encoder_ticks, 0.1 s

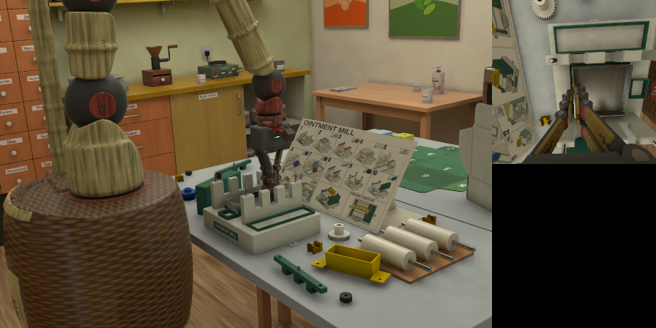R joints 2 3 42 110 0 24 -97, 446 -12 794, 0 0 -100, -100 -9 0, 2. Torso joints 150. Base. Camera -219 -1152 1254, 44 85 -28, 88 -47 -6
2068,2086,2526,3299,2050,2326,944,2,150,0,0,2048

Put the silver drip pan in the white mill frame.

2068,2092,2529,3295,2050,2322,944,0,150,0,0,2048
